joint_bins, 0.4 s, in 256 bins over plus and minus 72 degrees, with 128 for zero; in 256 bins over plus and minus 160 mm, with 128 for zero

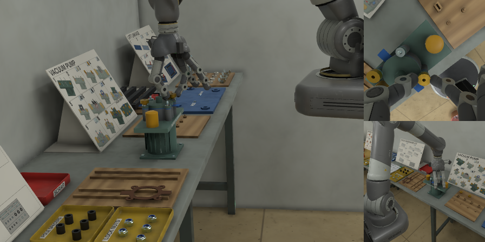R joints -35 21 -24 110 -5 60 111, 539 123 185, 0 0 -100, -52 -85 0, 21, tips 0 -24 176, 30 109 169, 0 20 177, -30 108 169. Torso joints 724. Base. Camera -160 1557 541, 41 -87 -27, -91 -41 -6

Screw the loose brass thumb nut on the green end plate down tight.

114 131 111 128 137 130 195 36 128 124 129 128 124 132 128 132 129 128 128 128 128 128 128 128
